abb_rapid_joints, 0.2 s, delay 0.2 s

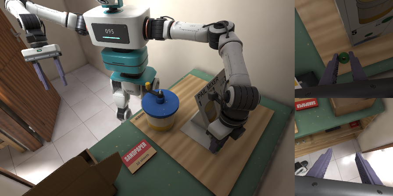R joints 134 47 -118 118 -74 61 30, 462 -137 260, 34 25 -91, 59 -81 0, 64. L joints 111 65 -124 61 -75 82 43, 485 572 119, 0 1 -100, -77 64 0, 28. Torso joints 397. Camera 810 449 657, -66 -28 -70, -32 94 -7
T_ROB_R: MoveAbsJ [134.3,47.0,-118.1,118.0,-73.8,60.6,29.6], vmax, fine, tool0;
T_ROB_R: g_MoveTo 64.0;
T_ROB_L: MoveAbsJ [111.3,64.6,-124.0,61.1,-75.4,81.8,43.2], vmax, fine, tool0;
T_ROB_L: g_MoveTo 28.2;
Set_torso [397.5];

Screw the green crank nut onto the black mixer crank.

T_ROB_L: MoveAbsJ [120.6,65.8,-121.9,77.7,-77.5,89.1,75.4], vmax, fine, tool0;
T_ROB_L: g_MoveTo 0.0;
